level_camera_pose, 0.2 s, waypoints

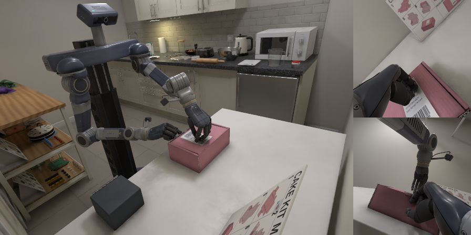R -39 488 776, 86 50 -12, 42 -82 -39, 6, tips 15 32 124, 16 62 125, 6 44 74, -10 40 66, -22 39 60. L 36 447 682, -5 100 6, -64 -8 76, 0, tips 11 -41 120, 22 -48 125, 3 -50 125, -13 -51 122, -28 -53 109. Base. Camera 546, -5 45 89, 99 11 0
R490622444586550488542418461006t500500500i500500500m500500500r500500500l500500500 L509612420495600506436492576000t500500500i500500500m500500500r500500500l500500500 B500500500

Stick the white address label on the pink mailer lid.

R490622444586549488542418461006i499501500 L503615426493599508436490576000t499500500i501498501m500499502
